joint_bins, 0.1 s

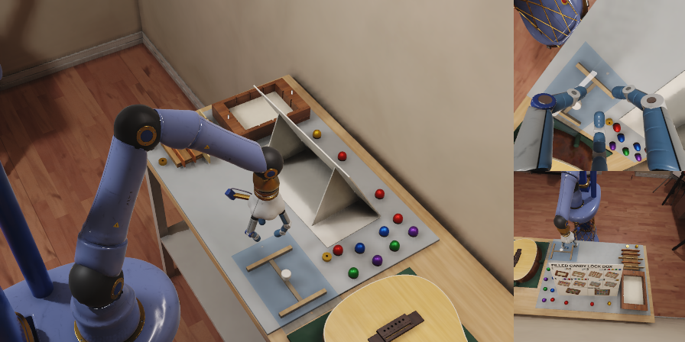R joints -40 32 -39 107 26 50 -32, 495 78 129, 0 1 -100, 94 35 0, 44, tips 0 -30 147, 26 15 146, -26 15 146. Torso joints 533. Base. Camera 42 -821 1441, 29 61 -73, 90 -43 0

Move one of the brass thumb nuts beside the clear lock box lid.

127 127 128 129 128 128 129 80 128 128 128 128 128 128 128 128 128 128 143 113 131
